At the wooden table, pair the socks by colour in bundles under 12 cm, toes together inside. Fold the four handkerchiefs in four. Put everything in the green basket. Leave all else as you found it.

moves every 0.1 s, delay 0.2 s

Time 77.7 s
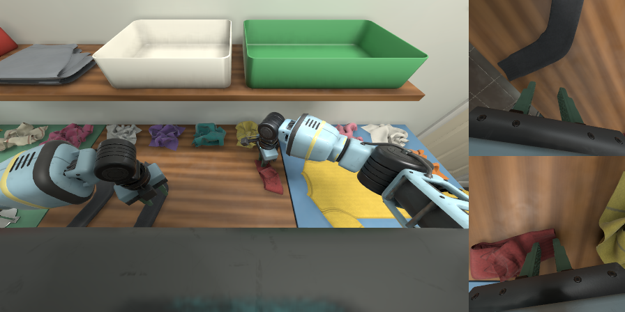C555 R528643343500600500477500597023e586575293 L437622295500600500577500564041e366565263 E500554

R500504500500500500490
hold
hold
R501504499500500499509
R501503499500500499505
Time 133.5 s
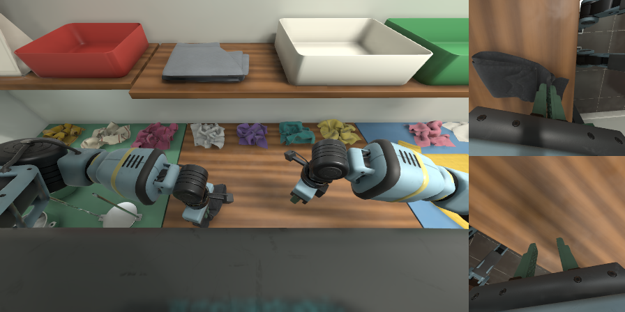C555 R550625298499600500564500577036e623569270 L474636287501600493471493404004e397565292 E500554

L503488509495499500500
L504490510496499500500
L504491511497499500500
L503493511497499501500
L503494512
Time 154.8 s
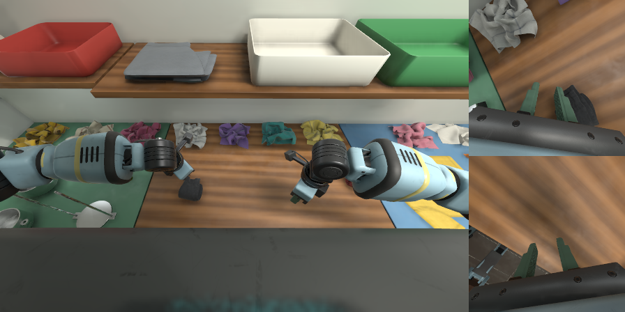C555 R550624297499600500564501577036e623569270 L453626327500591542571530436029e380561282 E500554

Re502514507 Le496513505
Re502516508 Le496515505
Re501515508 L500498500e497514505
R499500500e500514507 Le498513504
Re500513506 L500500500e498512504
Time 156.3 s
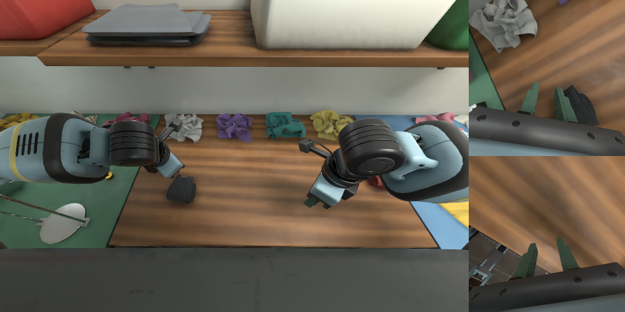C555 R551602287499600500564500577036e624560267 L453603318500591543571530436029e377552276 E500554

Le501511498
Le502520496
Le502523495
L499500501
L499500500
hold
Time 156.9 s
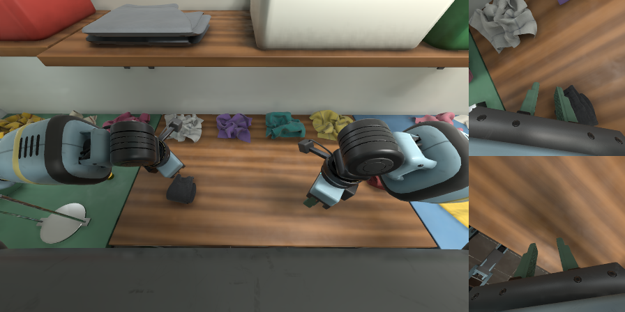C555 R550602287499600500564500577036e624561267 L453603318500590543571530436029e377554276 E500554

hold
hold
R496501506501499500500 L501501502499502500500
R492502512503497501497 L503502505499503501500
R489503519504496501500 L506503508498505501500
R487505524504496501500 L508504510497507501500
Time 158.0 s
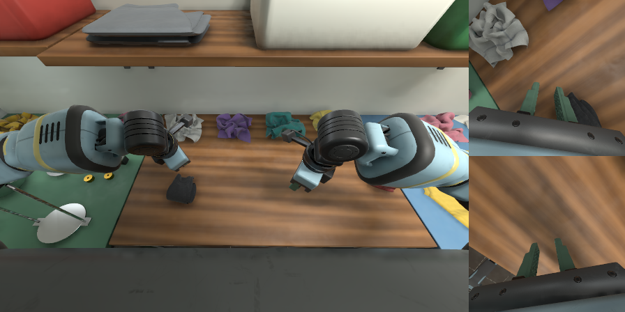C555 R541604303497600509555494583030e614564276 L458605324503593537559528424026e383554281 E500554

R484505529503495502495 L512504517496510501500
R484505529503495501500 L513503517496510501500
R483505529502495501500 L513503517496510501500
R484505529501495501500e482498513 L512505517495510501500
R485504529501495501500 L513504518495511500500
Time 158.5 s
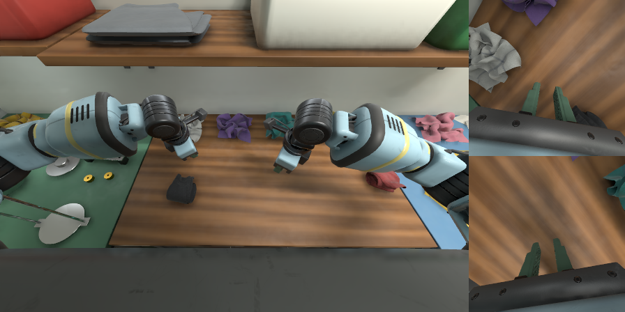C555 R532607319493599513547491588025e605566282 L465607333507596528543523412026e391554286 E500554

R485505528500496501500 L514504519495511500500
R485505528500496501500 L515504519495510500500
R485505529499496501500 L515505520495511500500
R485504528498496501500 L515505522495512501500
R485504528498496500500 L516505523495512501500e532496512
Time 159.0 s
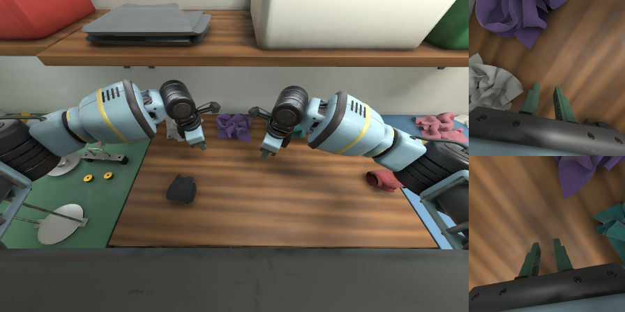C555 R524610335490599512540492592025e593565289 L473610343511598516524513404026e403554292 E500554

R486504528498496500500 L517504523494512500500
R488504525497497500500 L515504521495511500500
R490504521497498500500 L513505518496509501500
R492502517498498500500 L510503515497507501500
R495501511 L506501510498505500500
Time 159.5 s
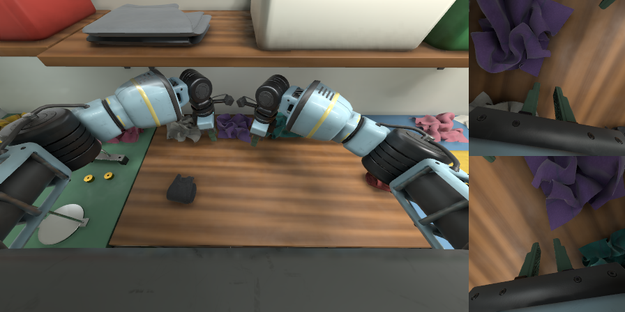C555 R516612349489599506533498594025e578563295 L481613355512599503502503400026e422554298 E500554

R497501506 L503501505
R499500502500500500500
R500500500 L500500500500500500500
hold
hold
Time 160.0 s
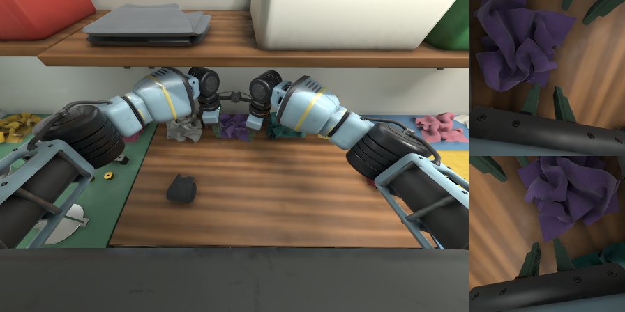C555 R514613354489599504532500595025e574562296 L484613359512599500496500400026e428554299 E500554

R498501503500497500500 L501501504
R496502506500495500500 L503502508500499500500
R493504508500494500500 L505504510
R492507508500494500500 L505506510500499500500
R493508507500496500500 L503508508
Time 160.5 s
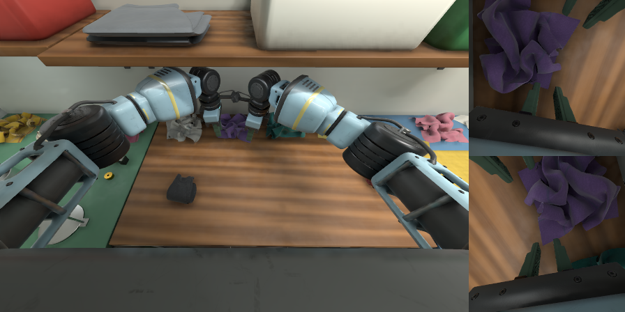C555 R512614356488599503526500597025e570561297 L485614361512599499496500400026e433553299 E500554

R495509505500498500500 L502509505
R497508503 L501508502
R499507502 L501506501
L500503501
hold
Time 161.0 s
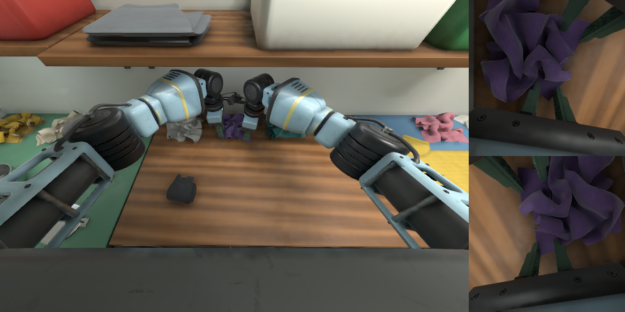C555 R510618358488599502522500598025e564562297 L486618364512599499497500400026e439555299 E500554

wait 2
R500502500 L500502500
R500503500 L500503500
R499503500 L500504500
R499503500500500500497 L501504500500500500497
R499504500500500500509 L501504500
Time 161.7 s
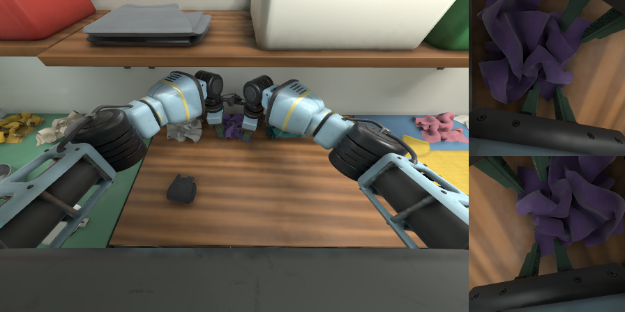C555 R510619359488599502522500598025e564563297 L486619364512599499497500400026e439556299 E500554

R500504500 L501503500
L500504500
hold
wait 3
R500504500500500500497 L500504500500500500497
hold
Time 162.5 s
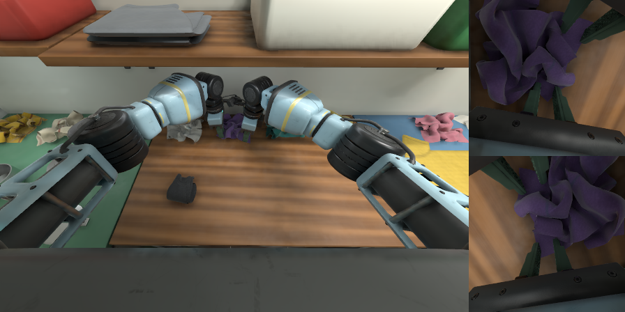C555 R510620359488599503522500598024e563563297 L486620364512599500497500400023e440556299 E500554

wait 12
L500505500
hold
L500504500
hold
hold
hold
hold
hold
hold
hold
hold
L500505500
hold
L500504500
hold
hold
hold
hold
hold
hold
L500505500
hold
L500504500
hold
hold
hold
hold
hold
hold
L500505500
hold
L500504500
hold
hold
hold
hold
R500504500500500500496 L500505500500500500497
hold
L500504500
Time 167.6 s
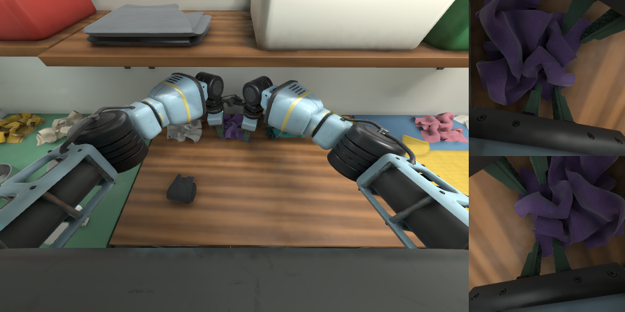C555 R509620359488599503522500598018e564563297 L486620364512599500497500400019e440556299 E500554

L500504500499500500497
hold
hold
R501504500500500500496 L500505500500500500497
hold
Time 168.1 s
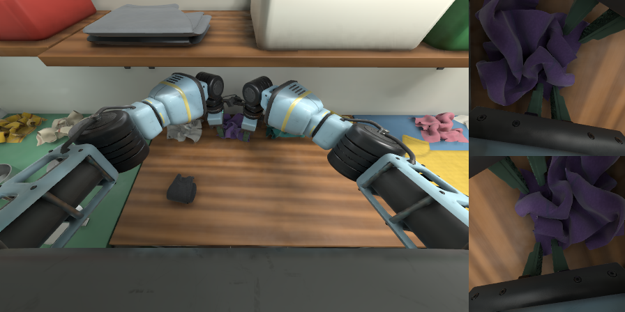C555 R509620359488599503522500598017e564563297 L486620364512599500497500400015e440556299 E500554

L500504500
R500505500
hold
R501504500
R501504500499500500493 L500505500500500500494
R500504500499500500493 L500505500500500500494
R500504500500500500494 L500504500499500500494
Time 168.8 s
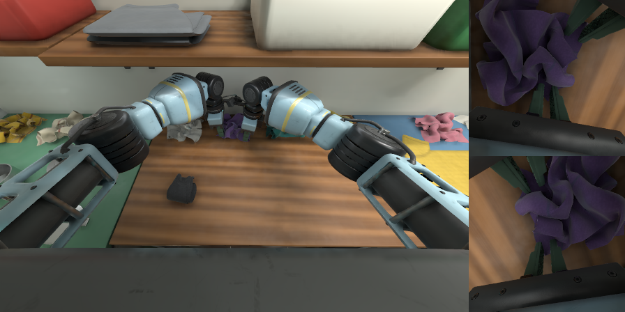C555 R510620359488599503522500598012e564563297 L486620364512599500497500400011e440556299 E500554

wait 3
R501505500
hold
R501504500 L500505500
hold
hold
L500504500
R500505500
hold
hold
R501504500
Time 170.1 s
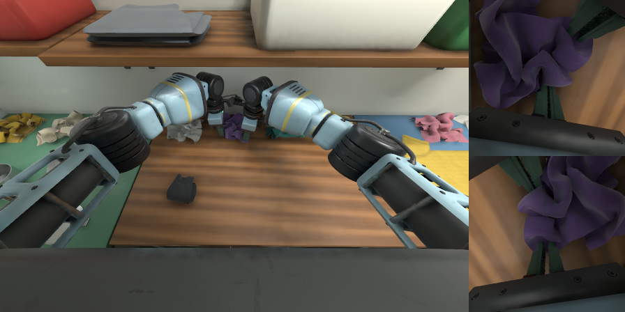C555 R509620359488599503521500598008e564563297 L486620364512599500497500400002e441556299 E500554

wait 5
R501505500
hold
hold
L500505500
R501504500
L500504500
hold
hold
R501505500
hold
R501504500
hold
hold
hold
R500505500
hold
R501504500
L500505500
hold
L500504500
hold
R501505500
hold
hold
R501504500
hold
hold
hold
hold
R501505500
hold
hold
hold
R500505499500500500506
R500505497500500500512
R500505496499500500500
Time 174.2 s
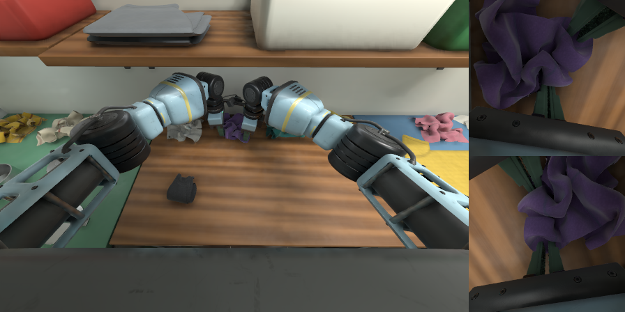C555 R509620359488599503521499598014e564563297 L486620364512599500497500400002e441556299 E500554

R500505496499500500507
R499505496
R499504496499500500506
R500502497
R500498498500500500506
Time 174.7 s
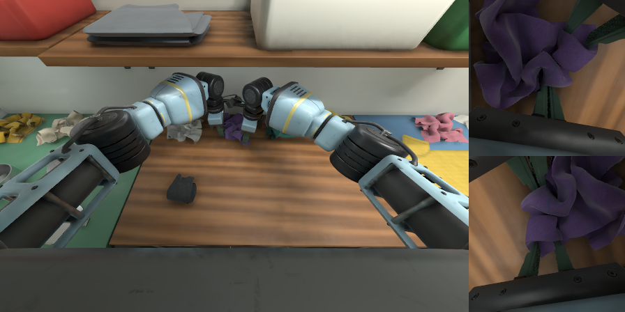C555 R509620357488599503521500598032e565564297 L486620364512599499497500400002e441556299 E500554

R500495500
R500492501
hold
hold
hold
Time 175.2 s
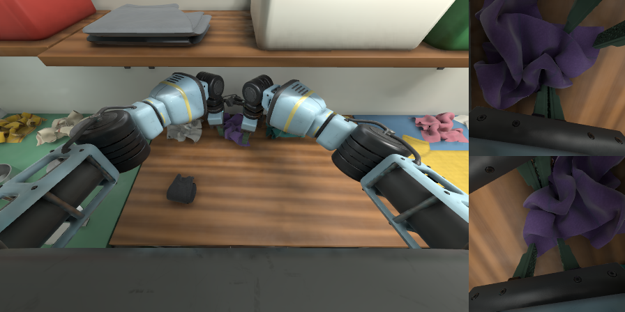C555 R509617356488599503521500598038e566563297 L486620364512599499497500400002e441556299 E500554

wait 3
R500501501
hold
hold
R500500496500494498500
R499500492501488496500
R499500490502485495500
R499500490502484494500
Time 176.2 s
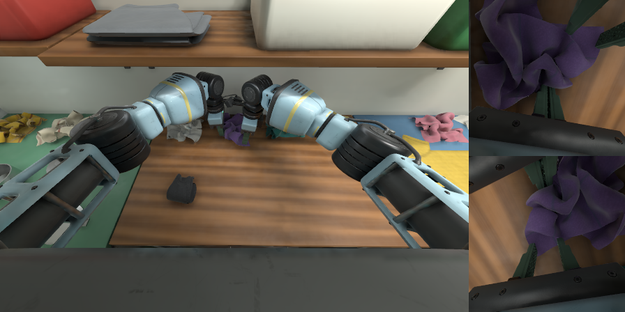C555 R509617355491600503512499599038e566563297 L486620364512599499497500400002e441556299 E500554

R500501493501488496500
R499502496500494498500
R500505499
R500506500
R500505500
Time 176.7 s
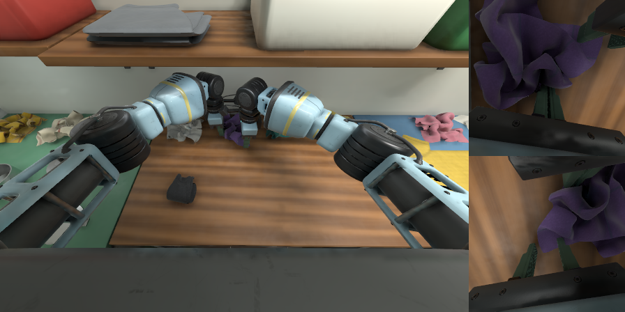C555 R509618351496600503495496600038e567563297 L486620364512599499497500400002e441556299 E500554

hold
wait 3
R500502501
R500503501
R500504500
R500503500
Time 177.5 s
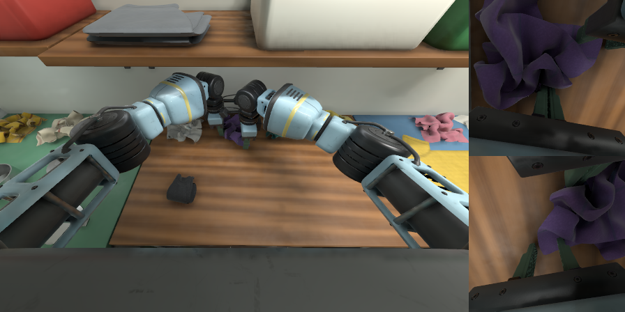C555 R509619351496600503495497600038e566564296 L486620364512599499497500400002e441556299 E500554

R500503500
R500504501
hold
R500503500
hold
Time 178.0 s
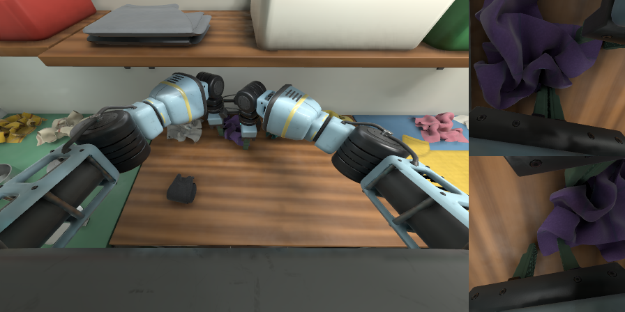C555 R509620351496600503495497600037e566564297 L486620364512599500497500400002e441556299 E500554

R500503501500500500495
R500503502
R500503504501500500494
R500503505
R500503505501500500494
R500503506
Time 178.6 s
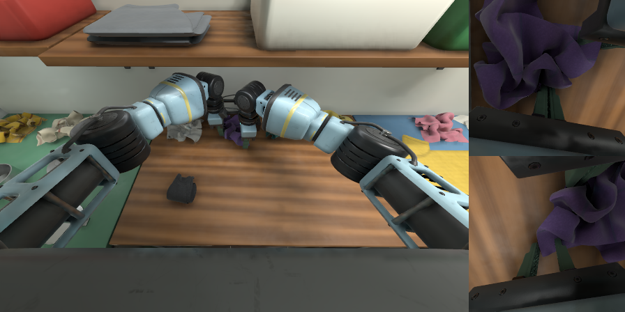C555 R508620352497600503494497600029e565564297 L486620365512599500497500400002e441556299 E500554

R501503505500500501494
R501503505
R500503504500500500495
R500503504
hold
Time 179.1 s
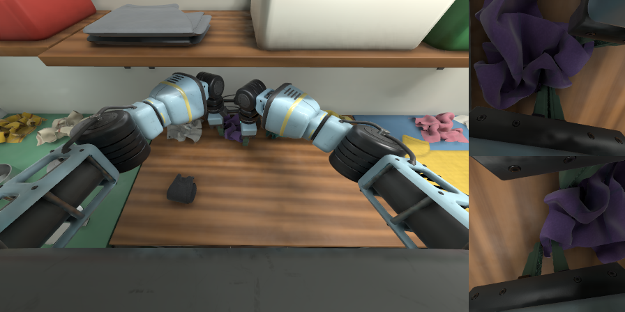C555 R508620354496600503494496600013e564563297 L486620364512599500497500400002e441556299 E500554

hold
R501504501500500500493
R501504501500500500493
R501503500
hold
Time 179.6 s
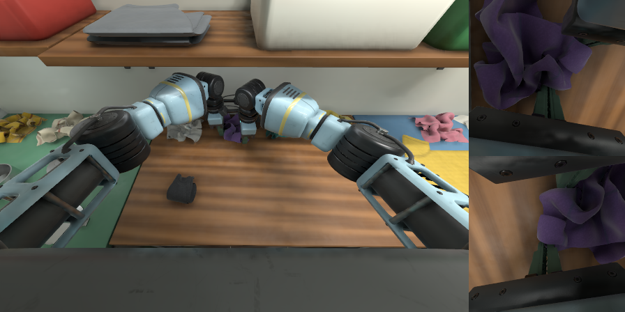C555 R508620354496600504494496600004e564563297 L486620364512599500497500400002e441556299 E500554

R500504500
hold
hold
hold
hold
R501503500
hold
hold
hold
R500504500
hold
hold
hold
hold
hold
R501503500
hold
hold
R500504500
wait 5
R501503500
hold
hold
R500504501
hold
R501504500
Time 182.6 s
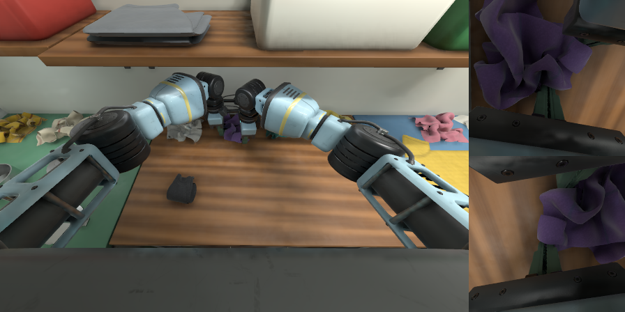C555 R508620354496600504494496600003e564563297 L486620364512599500497500400002e441556299 E500554

R501503500
hold
R501504500
hold
hold
hold
hold
hold
R501503500
hold
R501504500
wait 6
R501503500
hold
hold
R501499499501503501500 L500500498503498499500
R503495498502506502500 L499496495506497499500
R504493495505506503495 L498493491509498500500
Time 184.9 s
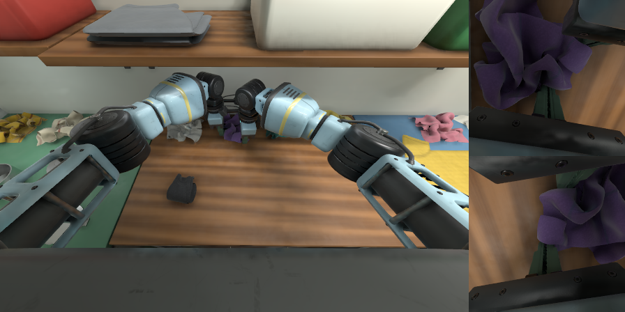C555 R508620354496600504495496600003e565563297 L487620364512599500497500400001e438556299 E500554

R506492492508504504500 L499492486511498500500
R508494489510502504500 L498493481512498499500
R509496487511502503500 L496496478512498499500
R509497485512501502500 L496497476511499500500
R510496484512501502500 L496496475511499500495
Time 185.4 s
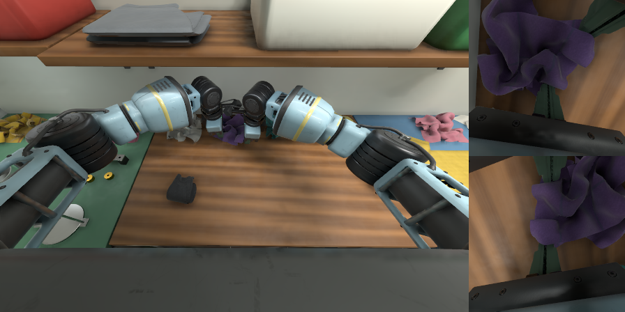C555 R512616350491598518503482598002e580566293 L485616357512597520502520402001e416557296 E500554

R509496483510501502500 L497495476509499500500
R508495482509501501500 L496495477508499500500e480497494
R508494482508501500500 L496494477507500500500
R507493482507500500500 L496492477507500500500
R506491483506500501500 L496491477506499499500
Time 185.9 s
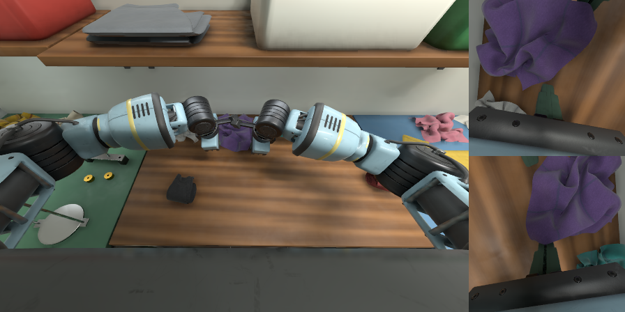C555 R517613340489592538506462592002e594569287 L483614344512591539505539408000e404556292 E500554

R506490482506501501500 L495491477506499499500
R506489481506501500500e513496494 L495490478506499500500
R506490481505501500500 L495490479505499500500
R505490483503501500500 L496490481503500500500
R504492485502500500500 L497491483502500500500
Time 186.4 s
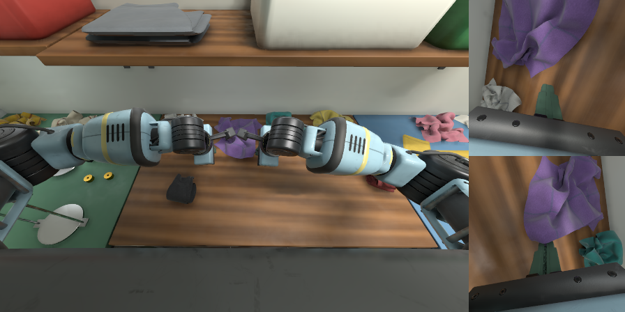C555 R520608330488586549508451587002e601568284 L480608331512586550506550413000e397556289 E500554

R502493488502500500500 L497492488
R501495492 L498495492501500499500
R501497496 L499498496
R500499499
hold
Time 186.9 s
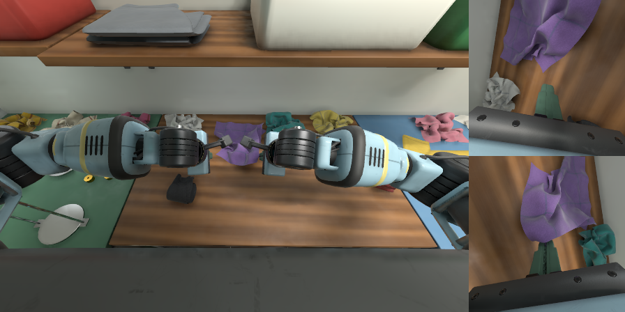C555 R522604324489584552508448585002e603568283 L478604324513584553507553415000e394556288 E500554

hold
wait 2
Le501509498
L500500499e501520495
L499501500500500500500
hold
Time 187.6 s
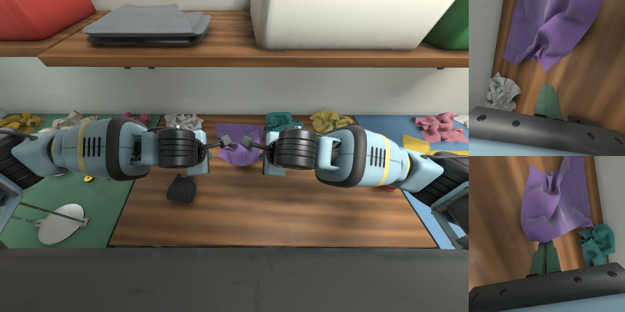C555 R521604324489584552508448585002e603568283 L478604324513584553507553415000e393557288 E500554

hold
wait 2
L499500500
Le500495501
Le500491502
R500499500 Le500490502
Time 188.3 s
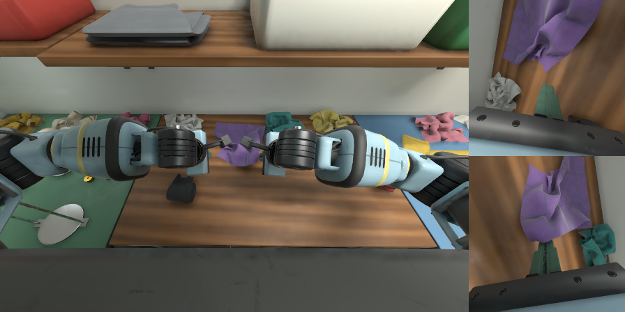C555 R522604324489585552508448585002e603568283 L478604324513583554507553416000e393556288 E500554

hold
hold
hold
hold
L502502503499503502510
L504504506497505504516
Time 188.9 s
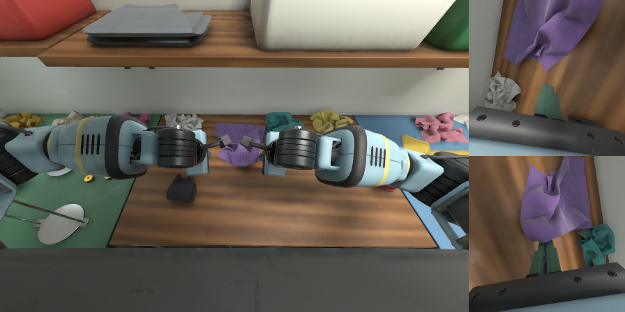C555 R522604324489585552508448585002e603568283 L478604324513584553507553415000e394553288 E500554

L505506509496508506500
L507508511495511508514
L507509511493512509500
L507509511492512508509
L507509510491513507500
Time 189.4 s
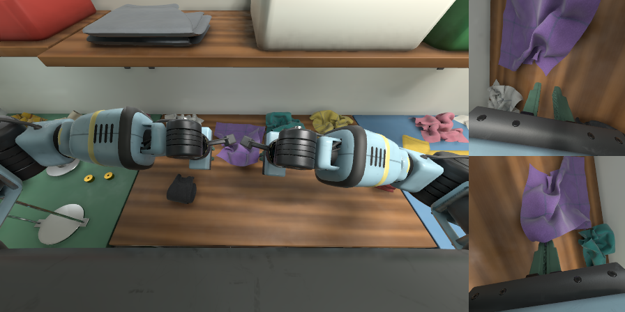C555 R522604324489585552508448585002e603568283 L481607329511588546489547412027e399551292 E500554

L507510509491513506500
L506510507490512505500
L505509506490512505500
L505509506489512505500
L505510505488512505500
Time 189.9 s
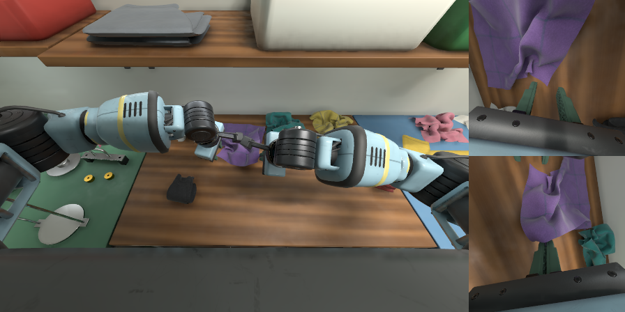C555 R522604324489585552508448585002e603568283 L484612334508596527463528411036e408550295 E500554

L504509503489511503500
L503507502490509502500
L501505501493506502500
L501504500495504501500
hold
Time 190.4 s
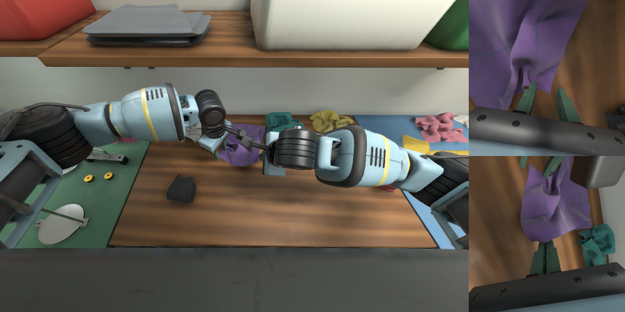C555 R522604324489585552508448585002e603568283 L486617336504600505444507417036e416552297 E500554

L500501500499501500500
hold
hold
L500502501
L500503501
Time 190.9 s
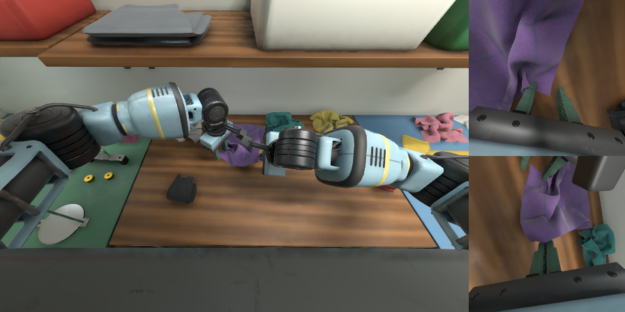C555 R522604324489585552508448585002e603568283 L487618336504600502442504419036e417552298 E500554

L500504501500500501500e502497501
L500503501
hold
hold
hold
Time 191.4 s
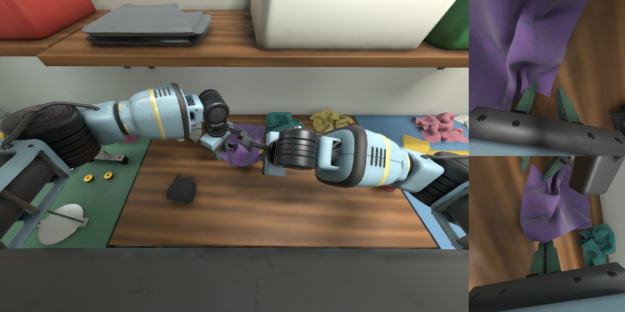C555 R522604324489585552508448585002e603568283 L487619336503600502442503419036e418551298 E500554

hold
L500501500
L500502500
L500503500
L501503500
L500503500
L500503500
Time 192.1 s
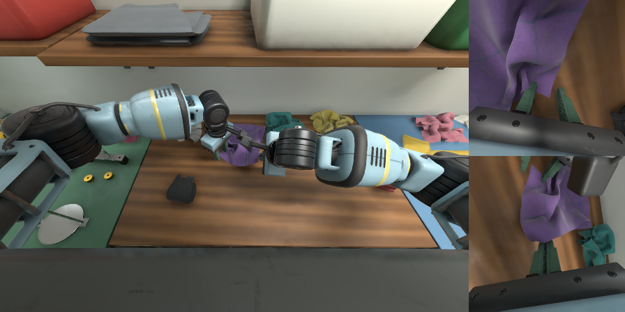C555 R522604324489585552508448585002e603568283 L487620336503600502442503419036e418552298 E500554

L500503500
L500504500
hold
L500503500
L500503500501500500494
L501503501
L502503503500500499494
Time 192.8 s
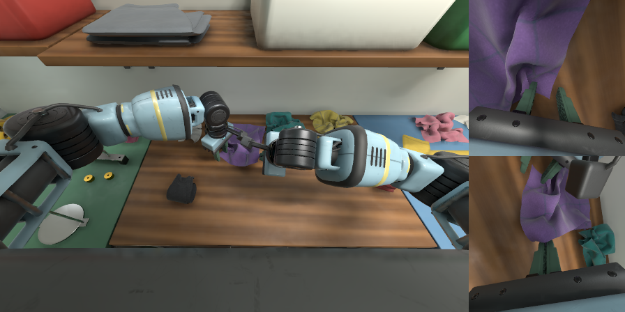C555 R522604324489585552508448585002e603568283 L487620336502600502442503419031e419552298 E500554

L503503504
L503503504500500500493
L503502504
L502503502500500500495
L501503503
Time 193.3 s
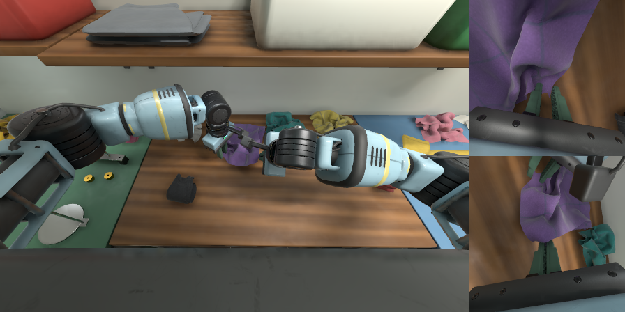C555 R522604324489585552508448585002e603568283 L488620338503600502442503419018e420552298 E500554

L501503502
hold
L500503500500500500493
L500503500500500500493
hold
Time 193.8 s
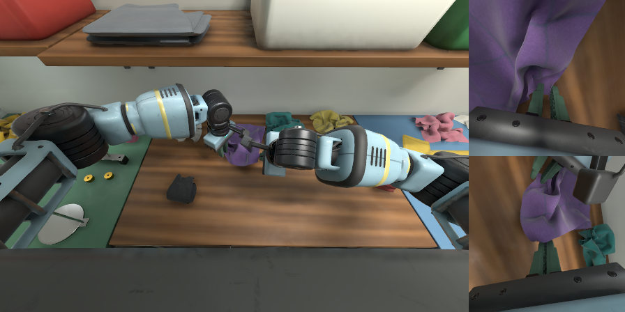C555 R522604324489585552508448585002e603568283 L489620338503600502442504419006e421552298 E500554

hold
hold
L499503500
hold
hold
L500503501500500500490
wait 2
L499503500
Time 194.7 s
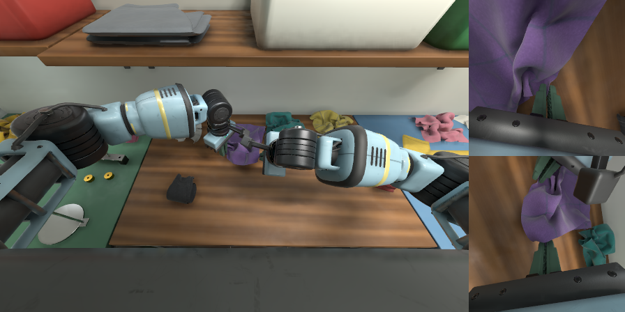C555 R522604324489585552508448585002e603568283 L489620339503600502442504419002e421552298 E500554

hold
hold
L499503500
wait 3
L499500499502498500500
R501500500 L499497497505496499500
R503500500501500500500 L499493495507493498500
R503499500 L499489494509491498500
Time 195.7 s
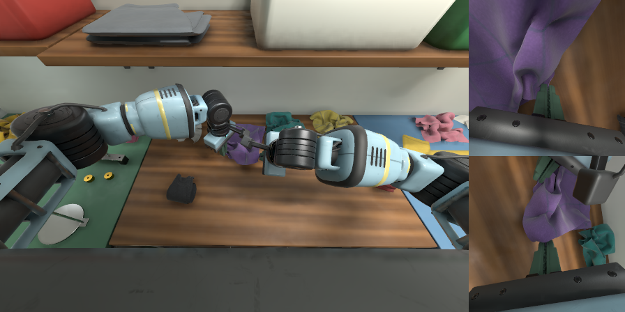C555 R522604323489585552508448585002e603568282 L489620338503600505444506418002e419552298 E500554

R503500500 L499488494511490498500
R504500500 L498488493511489497500
R504500500 L497488492510489497500
R503499500500500499500 L497487491510488497500
R503499500 L496488490510488497500
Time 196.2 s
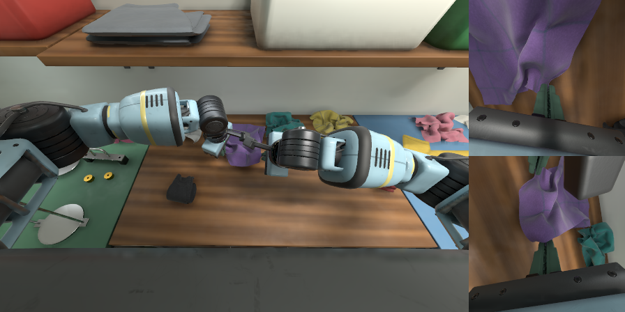C555 R524604324489584553508448585002e605568281 L488614334506597524460525412002e411549296 E500554

R504500500 L494489490510488496500
R504500500500500499500 L494489490510487496500e491497497
R503499500 L494489489509487497500e494496498
R503499500501500499500 L494490490508488497500
R503500500500500498500 L494493491506490497500
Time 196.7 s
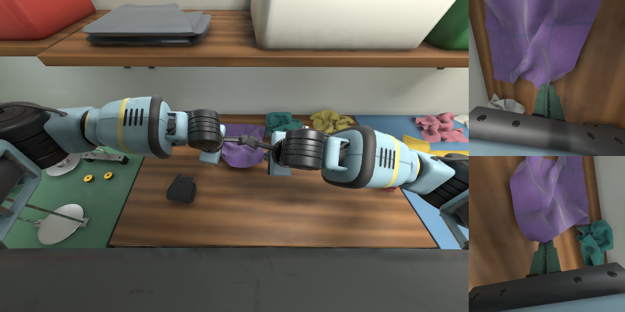C555 R526604324490584553507448585002e606567281 L485608329504590544484544412002e406548295 E500554

L495495493505492498500
R501500500 L496496495504494498500
hold
L500499499500499500500
L500500500
